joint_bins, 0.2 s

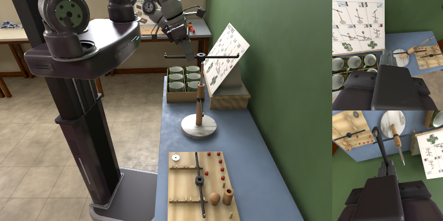R joints -47 9 40 106 -57 16 -86, 357 50 389, 36 4 -93, -13 99 -1, 8. L joints 56 16 50 135 -51 -63 -21, 310 286 369, 77 -9 -63, -11 -99 0, 4. Torso joints 927. Base. Camera 446 -699 686, -20 79 -58, 97 22 -4

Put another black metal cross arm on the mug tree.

123 138 123 122 134 130 126 0 128 128 128 128 128 128 128 19 128 128 128 128
